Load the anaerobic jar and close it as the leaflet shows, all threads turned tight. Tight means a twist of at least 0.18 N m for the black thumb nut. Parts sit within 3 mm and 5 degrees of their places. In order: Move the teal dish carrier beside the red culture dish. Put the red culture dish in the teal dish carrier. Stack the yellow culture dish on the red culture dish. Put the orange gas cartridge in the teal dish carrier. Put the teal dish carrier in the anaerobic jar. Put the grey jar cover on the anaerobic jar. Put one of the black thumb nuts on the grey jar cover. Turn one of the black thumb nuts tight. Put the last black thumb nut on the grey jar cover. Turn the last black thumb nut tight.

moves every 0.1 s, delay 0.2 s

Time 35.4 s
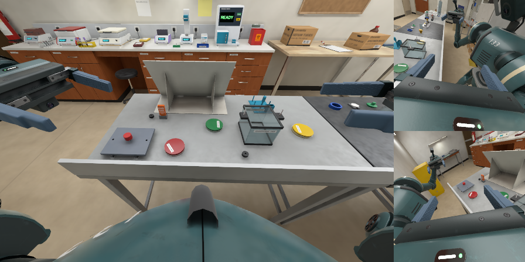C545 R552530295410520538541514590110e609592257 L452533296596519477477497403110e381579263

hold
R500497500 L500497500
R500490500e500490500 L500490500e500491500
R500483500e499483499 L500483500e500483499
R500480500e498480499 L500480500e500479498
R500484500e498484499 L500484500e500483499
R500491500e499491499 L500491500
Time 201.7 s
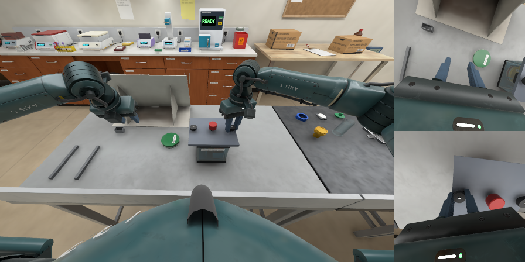C545 R533594341500600499407500464025e595539300 L437583342498590543600500505040e376540276

R499501500499550500500
R500501500500552500500
R500501500500553500500
R500501500500552500500
R500501500499552500500
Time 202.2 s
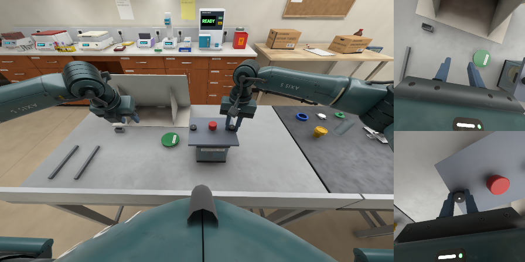C545 R533594341500600499404501529025e595538300 L437583342497590543600500505040e376540276

R499501500499552500500
R500501500499553500500
R500501500499552500500e500498500
R500501500499552500500
R500501500499552500500
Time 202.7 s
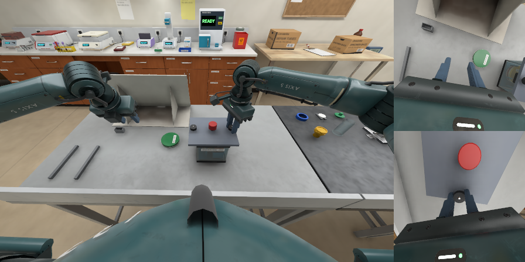C545 R533594342501600500468500595025e596538300 L437583342497590543600500505040e376540276

R500501500499553500500
R500501500499553500500
R500501500499553500500
R500501500499552500500e498496501
R500501500499552500500
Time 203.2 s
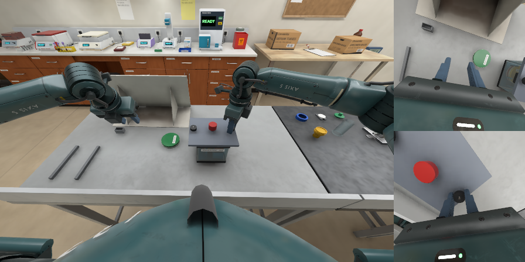C545 R533595342501600500552500586025e595539300 L437584342498590543600500505040e376540276

R500501500499553500500
R500501500499553500500
R499501500499551500500
R499501500499541500500
R500501500500531500500
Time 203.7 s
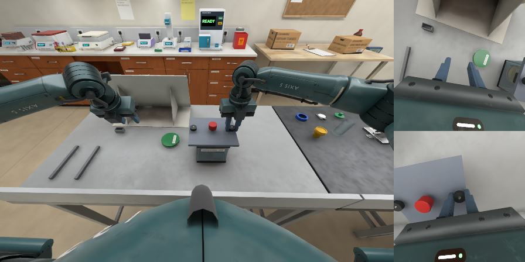C545 R533595342501600499600499507025e595537300 L437583342498590543600500505040e376540276

R500501500500526500500
R500502500500526500500
R499502500499526500500
R499502500499525500500
R500502500500516500500
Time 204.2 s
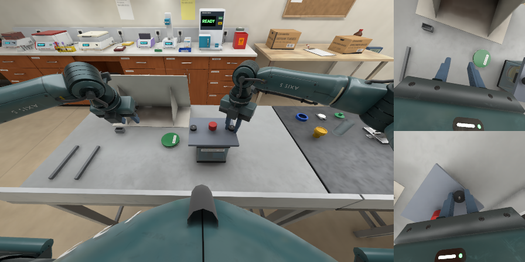C545 R533595342501600499584499445025e595537300 L437583342498590543600500505040e376540276

R500502500
hold
hold
R500500500
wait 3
R500500500500500500515
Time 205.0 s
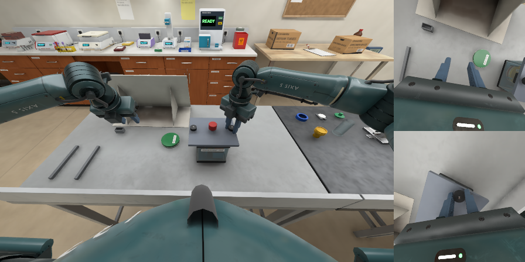C545 R533594341501600499566499425025e595537300 L437583342498590543600500505040e376540276

hold
hold
hold
hold
hold
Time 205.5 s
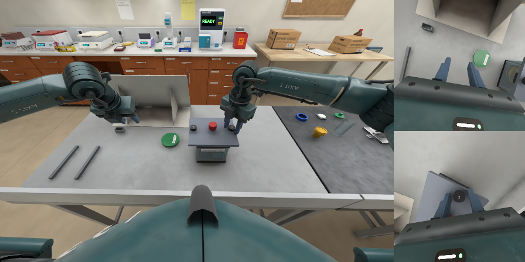C545 R533595341501600499566499425040e595537300 L437583342498590543600500505040e376540276

R500488500
R500475499
R501464494503500500500
R503459486507500501500
R506459477511500502500
R507462471514500503500
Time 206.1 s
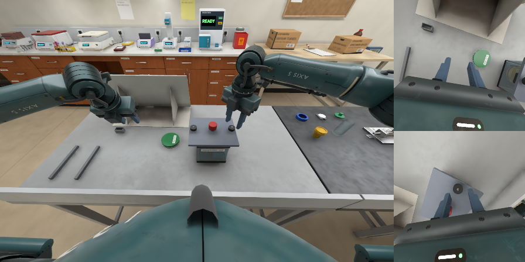C545 R533585340501600501566500425040e596533299 L437583341498590543600500505040e376540276

R507466466515500503500
R507470466514500503500
R506478471511500503500
R505486478508500502500
R502494488504500501500
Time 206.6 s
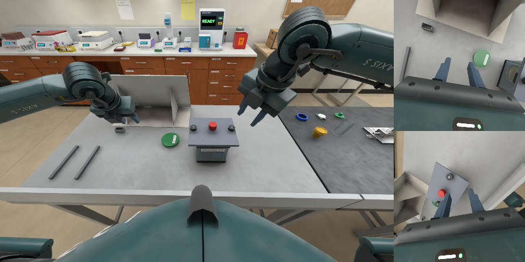C545 R537565324495596527565524428040e609526288 L437583342498590543600500505040e376540276

hold
R500500501
hold
hold
hold
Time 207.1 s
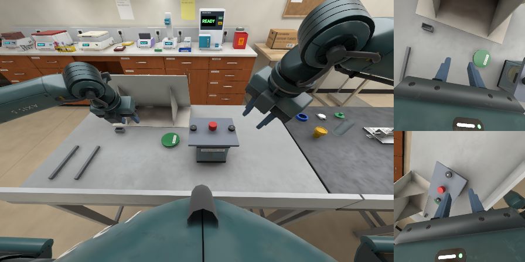C545 R538562319494594532565529429040e613524284 L437583341498590543600500505040e376540276

hold
hold
hold
hold
hold
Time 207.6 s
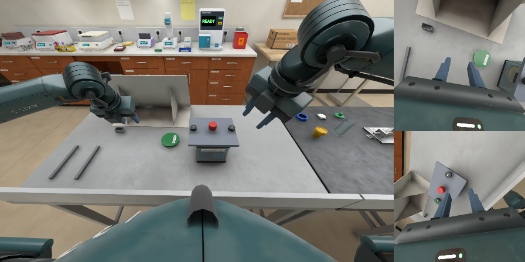C545 R538562320494594532565528429040e613524284 L437583342498590543600500505040e376540276

hold
hold
hold
hold
hold
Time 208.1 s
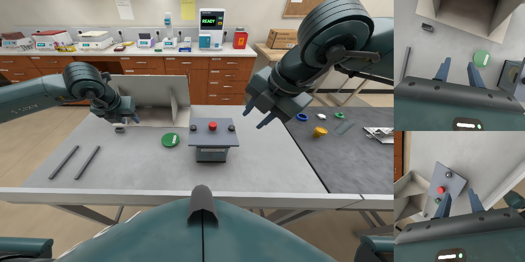C545 R538562320494594532565528429040e613524284 L437583342498590543600500505040e376540276

done
